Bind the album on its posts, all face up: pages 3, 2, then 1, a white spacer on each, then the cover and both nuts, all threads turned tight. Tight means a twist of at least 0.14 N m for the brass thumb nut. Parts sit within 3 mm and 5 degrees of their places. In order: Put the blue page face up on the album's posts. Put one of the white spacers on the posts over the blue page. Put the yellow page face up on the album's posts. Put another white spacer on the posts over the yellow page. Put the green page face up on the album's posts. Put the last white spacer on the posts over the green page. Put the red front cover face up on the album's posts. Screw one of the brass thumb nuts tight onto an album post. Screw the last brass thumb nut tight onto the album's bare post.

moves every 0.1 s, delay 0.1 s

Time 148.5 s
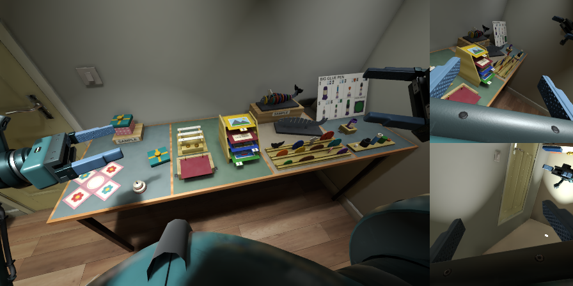C543 R580534323408507539466538414110e615587254 L448555310582507557557486419110e409607228 E488544

hold
E510501
E534502
E563504
E581505
E578505
E554504
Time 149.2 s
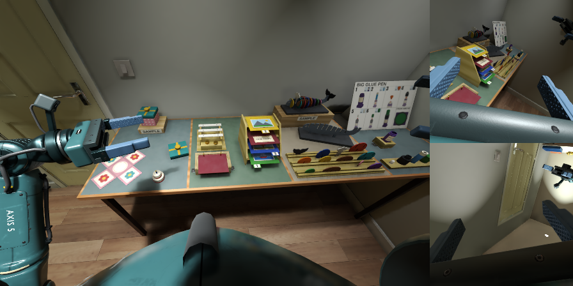C544 R592535314415507553453538420110e616588241 L460556321590507544544486412110e408608246 E499544

hold
hold
hold
hold
hold
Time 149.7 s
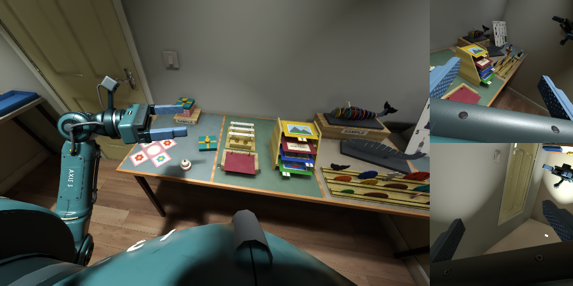C544 R609534289430507571436538433110e616587211 L483555327597507521522486403110e415607266 E510545

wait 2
B501502494
B504506483
B508512469
B511516457
B513520446
B515523437
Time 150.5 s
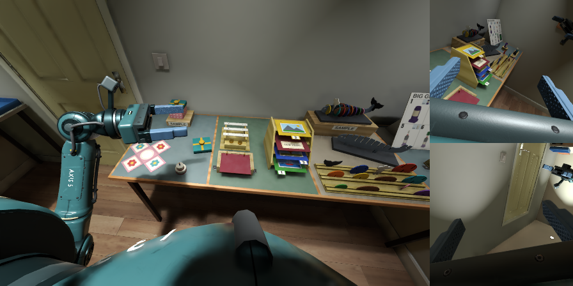C545 R609538294431507572435538434110e615591217 L483559333598507520521486403110e415610273 E510545

B518525430
B519527425
B520528421
B520528420
B520528422
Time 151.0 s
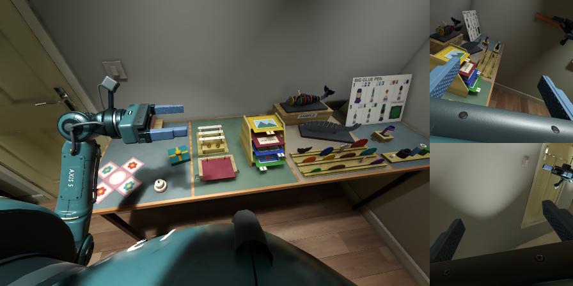C545 R613535290433507574433538436110e617588213 L488556332598507518519486403110e418608273 E510545

B519527425
B518525430
B516522437
B513519447
B510515458
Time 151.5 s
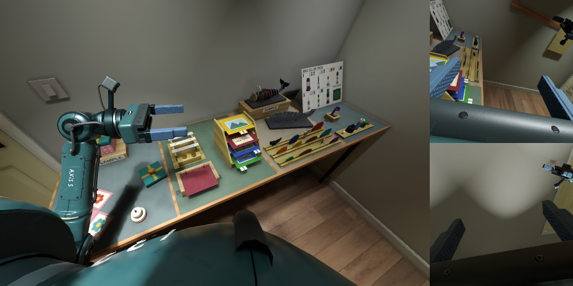C545 R609534288431507572434538435110e614587211 L483555328598507519520486403110e414606268 E510545

B507511470
B504506482
hold
hold
hold
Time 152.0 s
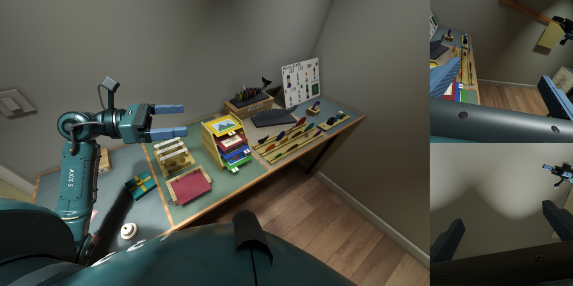C545 R607531287430507571436538433110e613584209 L480552324597507521522486404110e412603263 E510545

hold
hold
hold
R498500501499499502500
R496500503498498504500
R494499504497496506500
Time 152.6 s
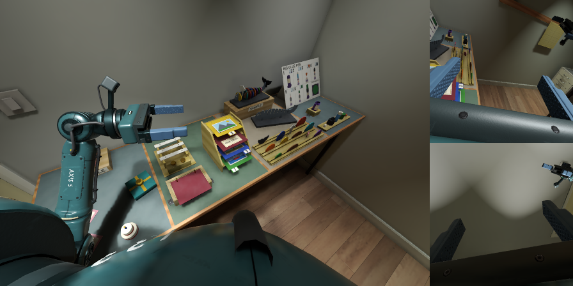C545 R607535290429506571436536432110e614588212 L481556327597507521522486404110e413608266 E510545

R492499505496495508500e500501506
R489499506495494510500e500502508
R487499508494493512500e500502508
R486498509492491514500e501501509
R484497510490490515500e501500511
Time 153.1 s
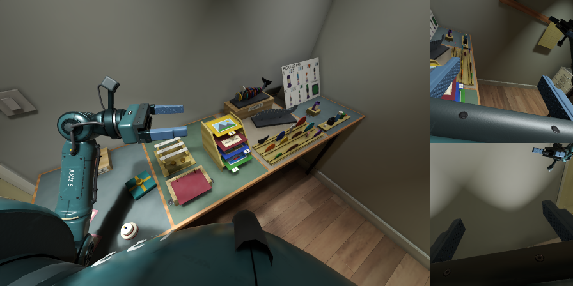C545 R602535293422499562439518423110e614589215 L481556327597507521522486404110e413608266 E510545

R482497510488488516500e501500512
R480497510486487518500e501501513
R480496511484485519500e501501513
R479496512482484520500e501500514
R478496513480483520500e500500515
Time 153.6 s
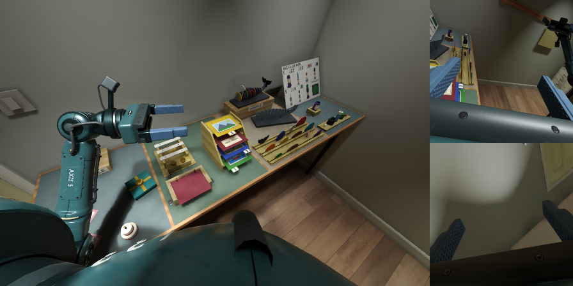C545 R592533299411485544459480411110e615589221 L481556327597507521522486404110e413608266 E510545

R477496514478482521500
R477496515476480521500
R476497515474479520500
R476497516471478519500
R476498517469477518500
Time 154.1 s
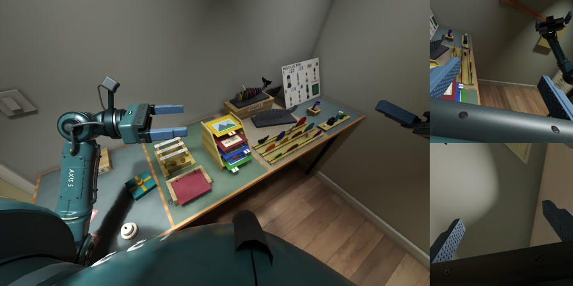C545 R579531306409465522506436424110e615588230 L481556327597507521522486404110e413608266 E510545

R476500518467476517500e501496518
R476502520466475516500e501495517
R476504521464475515500e501494517
R475507522463475514500e500494517
R475511523462475513500e501493517
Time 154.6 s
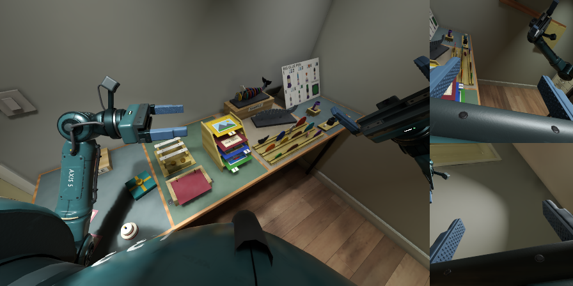C545 R567532317416447509552415486110e615586240 L481556327597507521522486404110e413608266 E510545

R475514524461475511500e501492517
R475517525460475510500e501491517
R475520525459475509500e501491516
R475525525459476508500e501491515
R476528524459478507500e501490514
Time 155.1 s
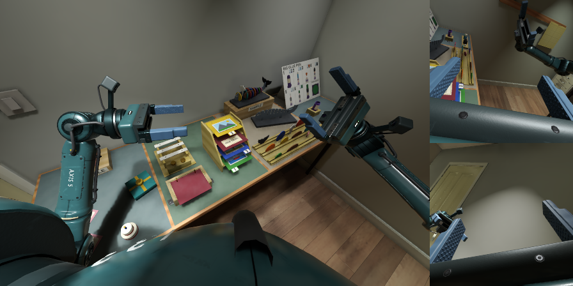C545 R553540330423438514554447565110e615582249 L481556327597507521522486404110e413608266 E510545

R477532523459480507500e501489513
R479535521460481506500e501489512
R482539520460483506500e501489512
R484541518461485505500e502488511
R487543516462487504500e502489510
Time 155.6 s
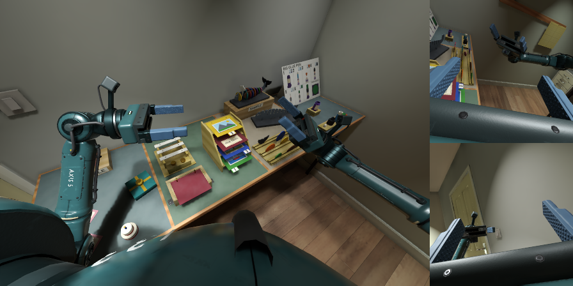C545 R542559341423444531527515595110e616577256 L481556327597507521522486404110e413608266 E510545

R490543514463489504500e502489509
R494544512464491504500e501489508
R498544510466493504500e501489507
R500543508468495503500e502489506
R503542507470496503500e502490506
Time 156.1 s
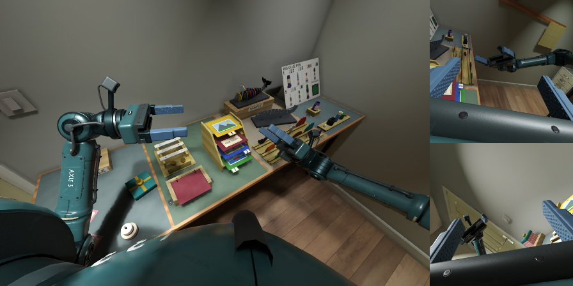C545 R539582348420464548508572569110e616571261 L481556327597507521522486404110e413608266 E510545

R506539505472498503500e502490505
R508537504474499502500e501491505
R509534502477500502500e501491504
R510531501479501502500e501492504
R510527501482502501500e501493504
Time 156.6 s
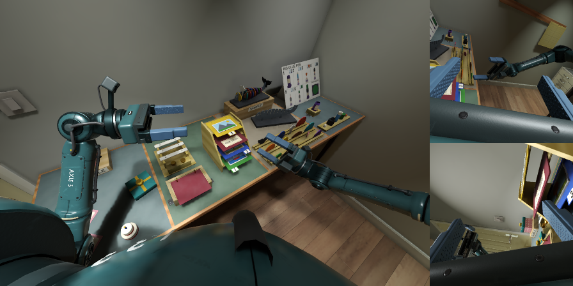C545 R543601350420485558502596528110e617567264 L481556327597507521522486404110e413608266 E510545

R510523501485502501500e501494502
R509520500487502501500e501495502
R508516500489502501500
R506512500492501501500
R505508500495501500500
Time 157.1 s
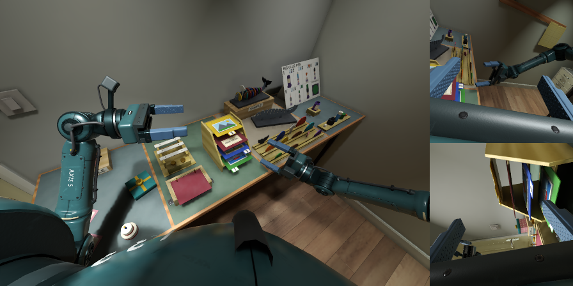C545 R548612350423498563500600503110e617564265 L481556327597507521522486404110e413608266 E510545

R502504500497500500500
hold
R500500500500500500500
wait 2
R499502501500500500460 L499504502499500502460
R497504502500500500460 L497508505499499504460
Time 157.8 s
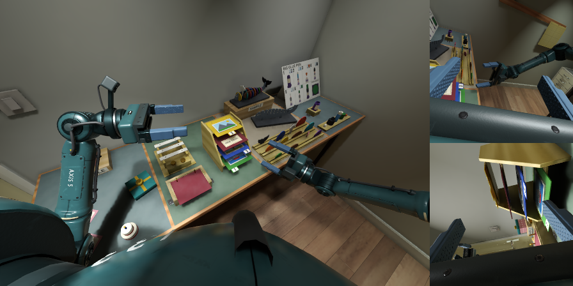C545 R549613350423500564500600500110e617563265 L481556327597507521522486404110e413608266 E510545

R496505503500500500460 L493516511498498508460
R496506503500500500460 L490523516497498512460
R496506504500500500460 L487530520495498516460
R496506504500500500460 L485533522495497518460
R496506504500500500460 L484535523495496519460
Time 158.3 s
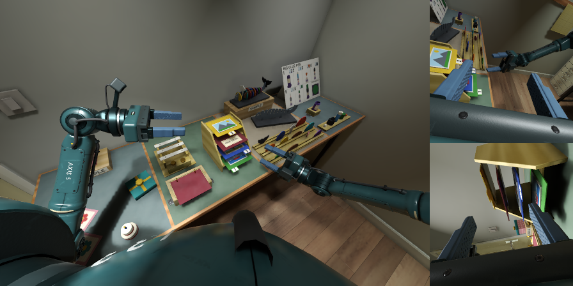C545 R547616351423500563500600500071e615565267 L477566334594525523527485405073e407604269 E510545

R495506504500501500461 L484535522495496519500e488487512
R496506504 L484535523495497518500
R496507503 L484535523495497518500
R496507504 L483534522495497519500
R496506504 L483534522495496519500
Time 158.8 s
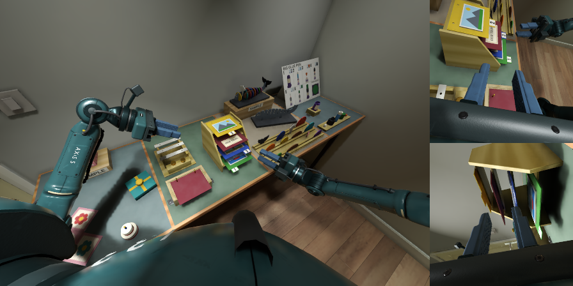C545 R545619353423500564500600500026e613568269 L469584346579556524537488408033e400597276 E510545

R496506504 L483534522495496519500
R495507504 L483534522495496519500
R494507504 L483533522495497519500e505491518
R493507506500500499500 L483532522495497518500e508493518
R491507508 L484529519495497516500
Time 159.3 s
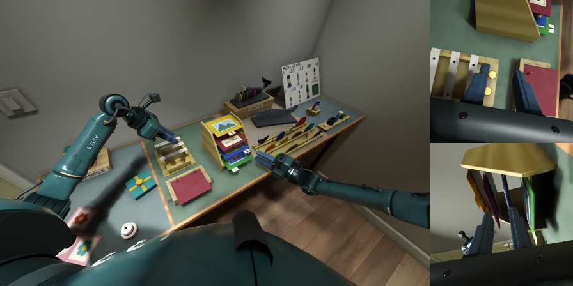C545 R542623355423500564500600500023e609571271 L460602357554581522546494411033e399590284 E510545

R489506510 L486525516496497514500
R488504510e487503511 L490518512497498510500
R488501510 L494511507498499507500
R489500509 L497505503
R491500507
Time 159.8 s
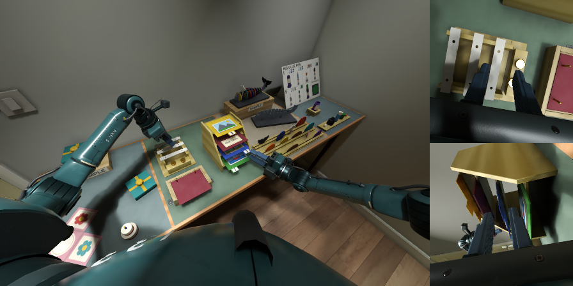C545 R537625360423501564501600500023e603573276 L453614365533593518550499413033e403587291 E510545

R495500504
hold
R500500500
hold
R500500500500500500478
hold
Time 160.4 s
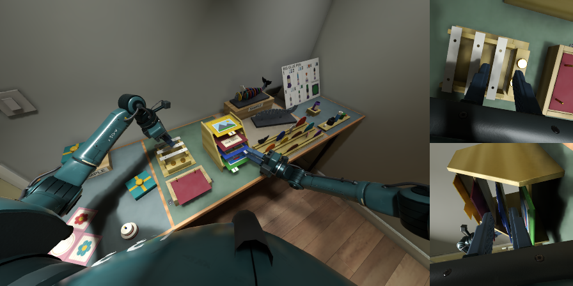C545 R534625362423501564501600500023e601574277 L453614365533593518550499413033e403587291 E510545

hold
hold
hold
hold
hold
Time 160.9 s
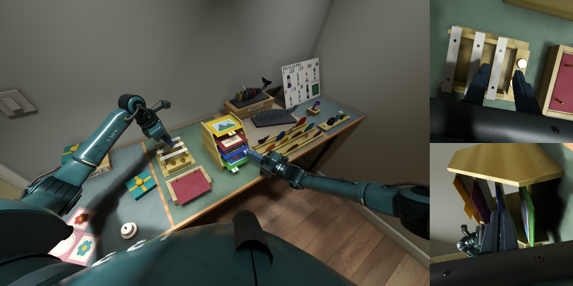C545 R534625362423501564501600500001e601574277 L453614365533593518550499413033e403587291 E510545

R503498496
R506497490
R513496479500500501500
R518496469
R523497461
R522498458
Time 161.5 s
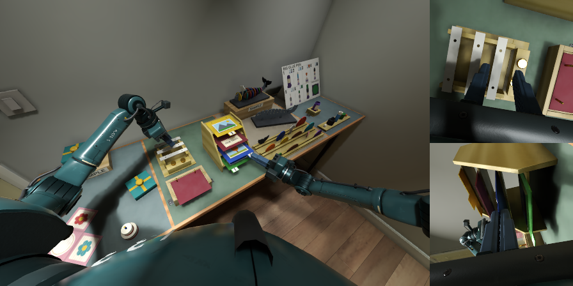C545 R539624354423501564500600500001e608572271 L453614365533593518550499413033e403587291 E510545

R511499461
R495498467e513497482
R474498473e503505491
R459499477e496512495
R451499479e491519497
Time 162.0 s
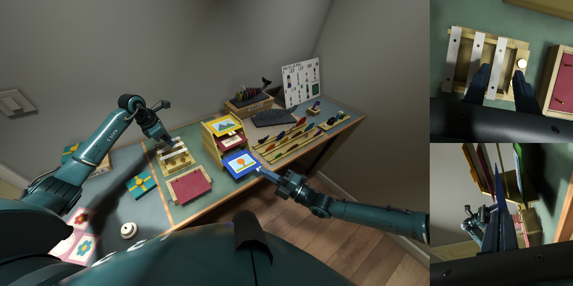C545 R540623335423501564501600500001e618570260 L453614365533593518550499413033e403587291 E510545

R449499480e488523497
R449499479e486525497
R448498479
R449498479
R450499481
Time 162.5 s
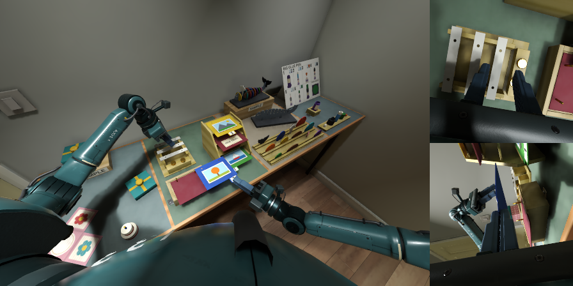C545 R514622325423501564500600500001e611582258 L453614365533593518550499413033e403587291 E510545

R456501485
R463503490e476521500
R477506495
R488508498
hold
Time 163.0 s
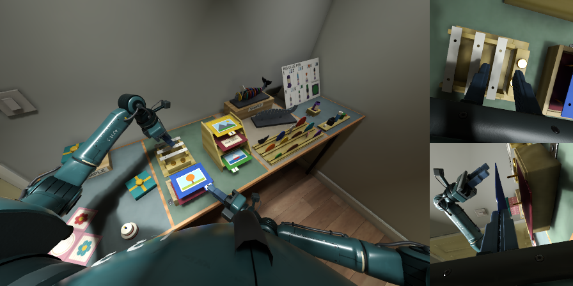C545 R493623318423500564500600500001e599595256 L453614365533593518550499413033e403587291 E510545

R499502500
hold
hold
R501502500 L500506500
R501505500 L499513500
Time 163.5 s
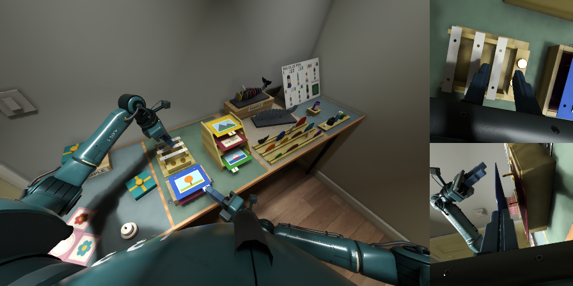C545 R492625318423501564500600500001e598596256 L453614365533593518550499413033e403587291 E510545

R501507500 L497525500
R501508500 L497534500
R500511499 L498535499
R500513499 L499529499501500500500e504510492
R500513500 L499520500
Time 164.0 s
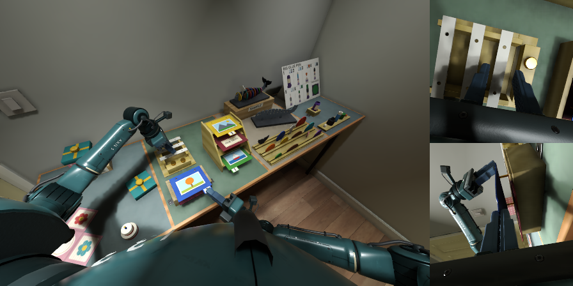C545 R492629318423501564500600500001e597596257 L452627365533593518550499413033e403590288 E510545

R500510501 L500513500
R500506500 L500506500
hold
hold
hold
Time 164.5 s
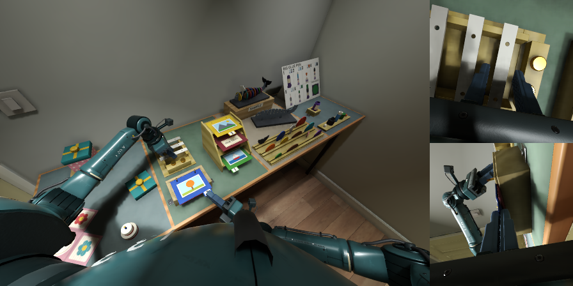C545 R492633318423500564500600500001e596597258 L452633365533593519550500413033e404592286 E510545

R500500500500500500521 L500500500500499501482
hold
L500500500500500500500
hold
hold
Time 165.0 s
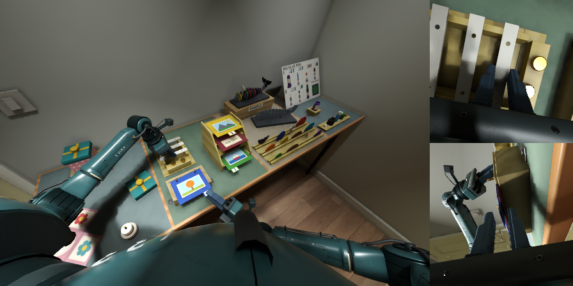C545 R492633318423501564500600500022e596597258 L452633365532593519551500414018e404592286 E510545

hold
R502500499 L500497500
R507500496 L500493500
R513499493 L501485499
R520498492 L503476496
R523494500 L508474488
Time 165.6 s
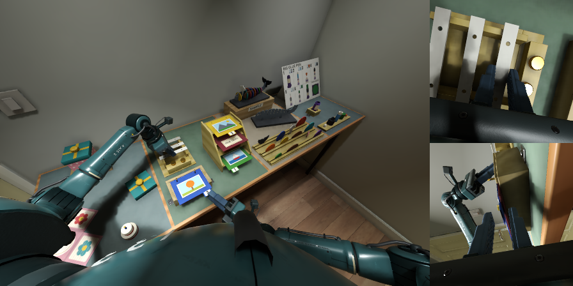C545 R495633316423501564501600500022e598596256 L452630364532593519550500414018e403592287 E510545

R521487514 L514480477
R519481527 L520490466
R520476536e512477518 L524496460e497510482
R522474540e511474520 L525499457e499512481
R523474541e510473520 L525499458
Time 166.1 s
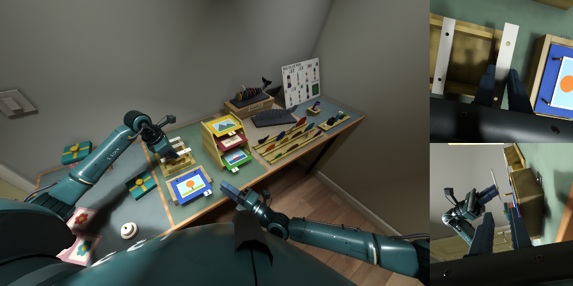C545 R506626325423500564500600500022e606587259 L460622351532593519551500414018e400593282 E510545

R523474541 L522501463
R522474541 L518504471
R522474542 L511507482
R521475542 L505510491
R518479541 L501509497
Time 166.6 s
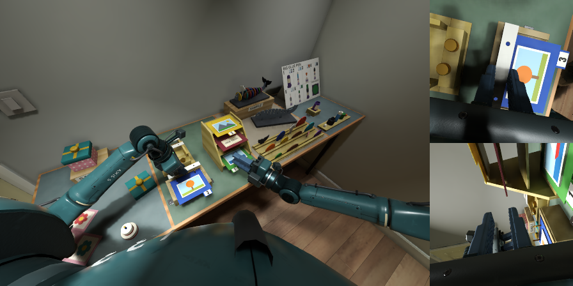C545 R518611346423500564500600500022e609573269 L470623334532593519551500414018e400597275 E510545

R513486539
R508493532 L500501501
R504497521
R501500511
R501500505
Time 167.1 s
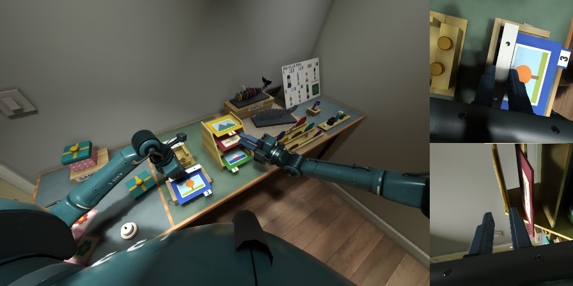C545 R524605364423500564500600500022e606565278 L470625334532593519551500414018e400597274 E510545

hold
hold
hold
R497502502 L500502500
R494503504 L500505500
R489504507500500499500 L500509499
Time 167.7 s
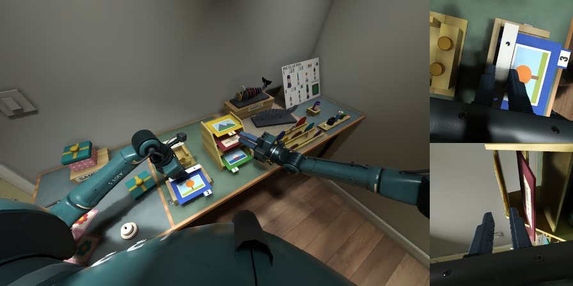C545 R524605366423500564500600500022e605565279 L470625334532593519550500414018e400597274 E510545

R488504510 L500510499
R487503510e486500511 L499511500
R489501509 L500510501
R492500508500500500500 L500506500
R494500506
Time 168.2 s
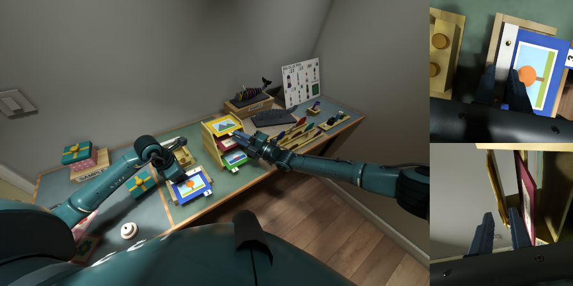C545 R518606370423501564501600500022e599566284 L470630334532593519550500414018e400598272 E510545

R497500503 L500500500
hold
R500500500
hold
R500500500500500500478 L500500500500500500515
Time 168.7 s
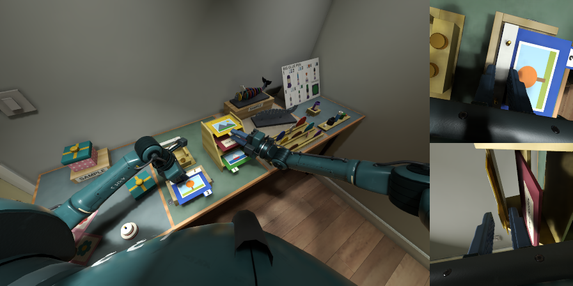C545 R516606372423501564501600500022e597566285 L470631334532593519550500414018e400598272 E510545

hold
hold
hold
hold
hold
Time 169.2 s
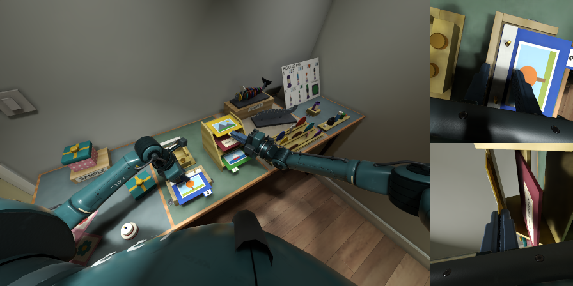C545 R517606372423501564501600500001e597566285 L470631334532593519550500414033e400598272 E510545

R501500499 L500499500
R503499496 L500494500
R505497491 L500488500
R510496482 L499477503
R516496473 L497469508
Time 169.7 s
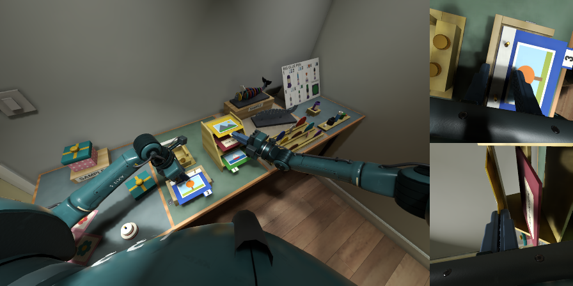C545 R518606369423501564501600500001e599566284 L470628333532593519550500414033e400598273 E510545

R522497464 L491472519e502492517
R523497459 L486481532500500499500e503492518
R518499458 L482493542e504492518
R507499459 L480501546501501498500e504492518
R489500462 L480505543e505493516
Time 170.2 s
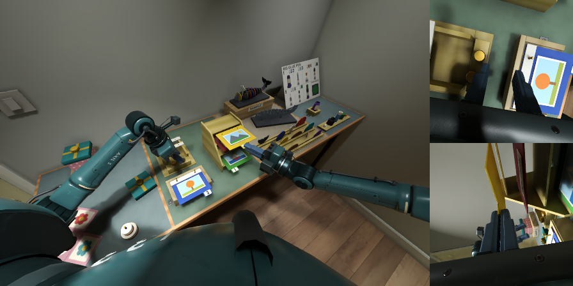C545 R528604349423501564501600500001e614565269 L464618348533592519550499414033e401594282 E510545

R472500466 L483505537501500499500
R463503468 L488504527
R461507468e489530490 L493503517
R461514468e484531493 L497501507
R462520470 L499500502
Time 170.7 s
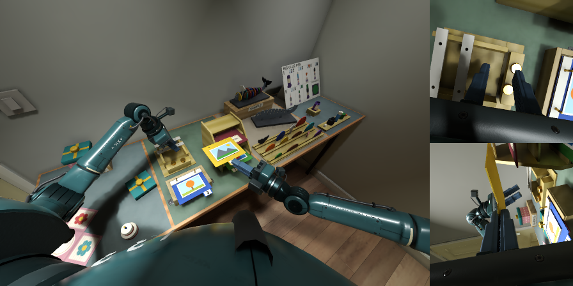C545 R512606332423501564501600499001e614576260 L457620363535592519550499413033e404590289 E510545

R464524471
R465526472
R465527474
R465525476
R467518483
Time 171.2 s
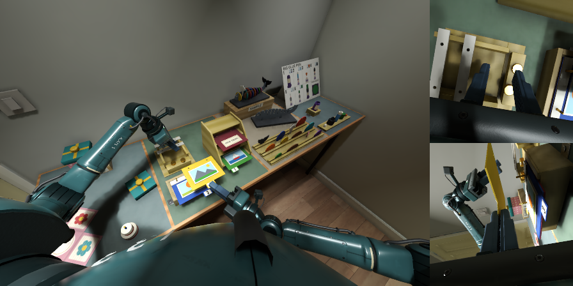C545 R493620317423501564501600500001e603592257 L457620363535592520550500413033e404590289 E510545

R471511490
R480507496500500501500
R490508498
hold
hold
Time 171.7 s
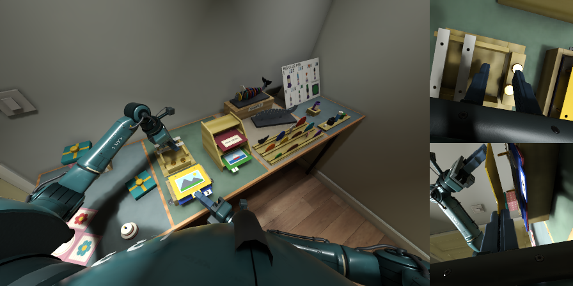C545 R482625313423500564500600500001e592600256 L457620363535592520550500413033e404590289 E510545

hold
hold
R501502500 L497502503
R501504500 L493504508
R501506500 L485508515
R500507500e499498505 L480512520
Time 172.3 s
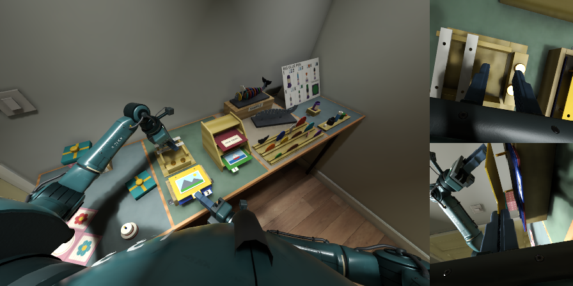C545 R483626313423500564500600500001e592600256 L456620365535592520550500413033e404590289 E510545

R500509500e498498505 L478515522501500499500
R500510500 L481516520
R500510500 L488517513
R500508500 L495518505
R500505500 L499516500
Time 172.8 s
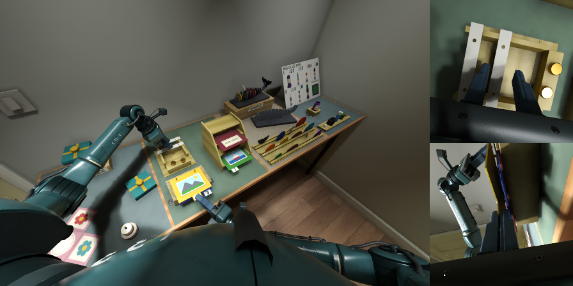C545 R483631313423500564500600500001e591600257 L447628375536591520550500413033e405588292 E510545

L500512500
L500506500
hold
hold
hold
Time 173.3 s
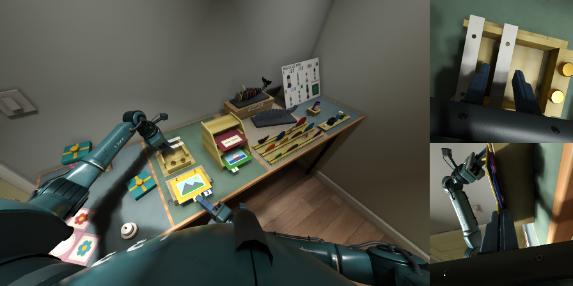C545 R483632313423500564500600500001e590600257 L446633375535591520550500413033e406589291 E510545

R500500500500500500530 L500500500500500500482
hold
hold
hold
hold
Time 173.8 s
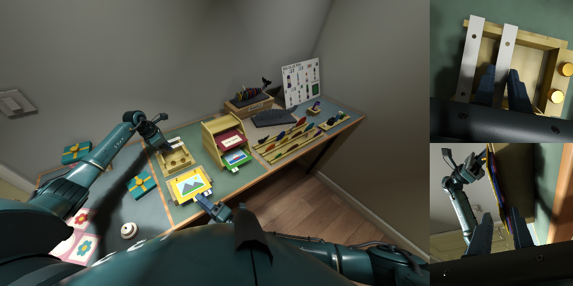C545 R483632313423500564500600500030e590600257 L446633375535591520550500413018e406589291 E510545

hold
R501500500 L500499500
R504500498 L500495500
R509500495 L501489500
R517500492 L502480498
R525499492 L504474493e496498499
